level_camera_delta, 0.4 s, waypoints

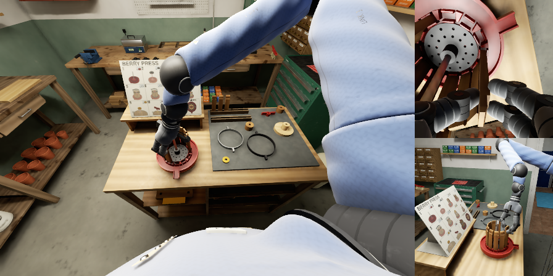R -191 498 365, -36 93 12, -40 -4 -92, 7, tips 0 -15 176, 15 15 178, -15 14 178. Base. Head -10 50. Camera 1539, 0 77 64, 100 0 0

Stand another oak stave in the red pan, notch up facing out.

R500510500500499500493t500510495i500491497m500492497 B500500500
